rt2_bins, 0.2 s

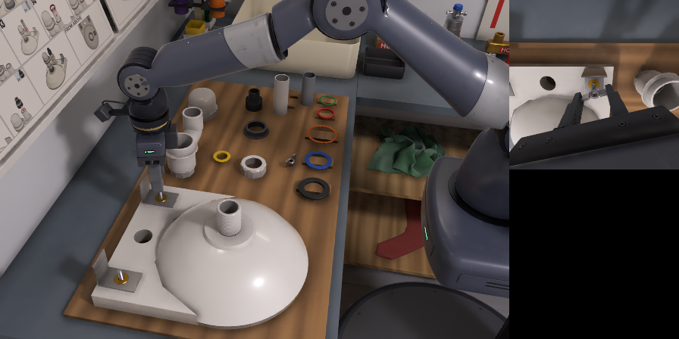R 681 77 857, 0 0 -100, 30 -95 0, 41. Base. Camera 364 744 1494, 14 -75 -65, -98 -21 2

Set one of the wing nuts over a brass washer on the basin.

0 127 129 123 128 128 128 173 128 128 128
